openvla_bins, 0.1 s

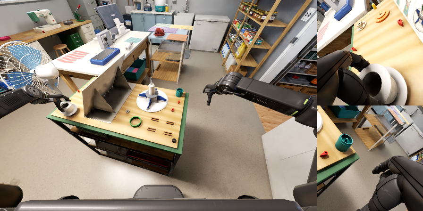R 278 -46 620, 0 66 75, 0 -75 66, 61, tips 13 -11 103, 12 89 104, 6 37 62, -8 34 56, -18 32 50. L -590 4 670, 0 70 71, 9 71 -70, 60, tips 12 -2 105, 20 -75 105, 5 -73 105, -8 -34 50, -17 -33 45. Base. Head 0 49. Camera 590, 0 -66 -75

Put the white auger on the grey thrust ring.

128 128 128 128 128 128 194 128 128 128 128 128 128 128 128 128 128 128 128 128 128 128 130 124 124 128 128 128 141 128 128 128 128 128 128 128 128 128 128 128 128 128 128 128 128 128 128 128 128
